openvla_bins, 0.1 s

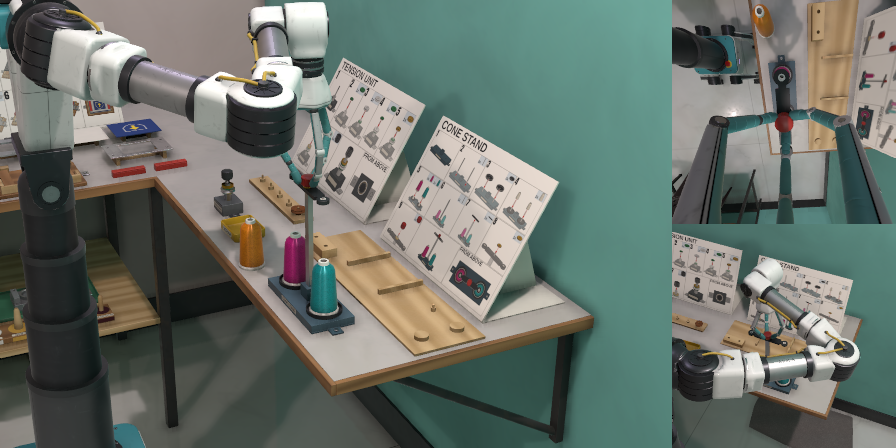R -51 -84 2046, 0 91 41, 99 7 -15, 21, tips 0 -18 199, 17 6 199, -12 11 199. Base. Camera 1037, 0 -91 -41

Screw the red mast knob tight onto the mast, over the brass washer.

128 128 128 128 117 123 10 128 128 128 128 128 128 128 128 128 128 128 128
